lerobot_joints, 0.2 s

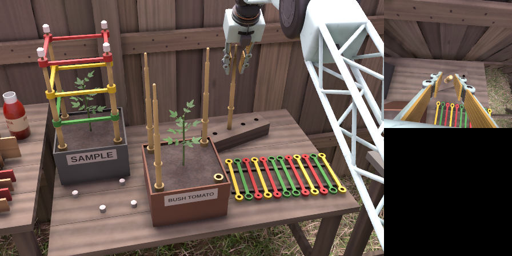R joints 64 67 41 0 50 0, 558 -1082 345, 16 -34 -93, -90 -44 0, 40. Torso joints 166. Base. Camera 289 210 1000, 26 -77 -58, -95 -33 1
{"j1.pos": 63.9, "j2.pos": 67.2, "j3.pos": 41.2, "j4.pos": -0.3, "j5.pos": 49.6, "j6.pos": 0.2, "grip.pos": 23, "t1.pos": 166.3, "forward.pos": 0.0, "left.pos": 0.0, "turn_left.pos": 0.0}

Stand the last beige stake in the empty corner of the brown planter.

{"j1.pos": 63.9, "j2.pos": 67.7, "j3.pos": 41.8, "j4.pos": -0.3, "j5.pos": 48.4, "j6.pos": 0.2, "grip.pos": 23, "t1.pos": 166.4, "forward.pos": 0.0, "left.pos": 0.0, "turn_left.pos": 0.0}
